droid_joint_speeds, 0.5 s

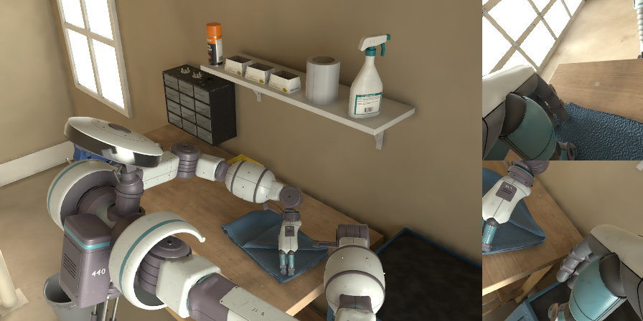R joints 89 85 -75 122 83 -49 5, 586 -360 192, 3 2 -100, 83 55 4, 35, tips 21 30 153, 30 86 154, 6 85 154. L joints 94 20 -94 86 116 -69 -78, 588 -118 35, -2 -3 -100, 71 71 -3, 35, tips 21 -30 153, 30 -86 155, 6 -86 155. Torso joints 516. Camera -391 -1009 1255, 57 65 -50, 74 -67 -3

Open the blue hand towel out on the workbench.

[0.00, 0.00, 0.00, 0.00, 0.00, 0.00, 0.00, 0.70, 0.000, 0.000, 0.000, 0.000, 0.000, 0.000, 0.000, 0.000, 0.000, -0.01, 0.01, 0.00, 0.00, -0.01, 0.00, -0.01, 0.74, -0.001, -0.007, 0.000, 0.000, 0.005, 0.000, 0.000, 0.008, 0.001, 0.000]
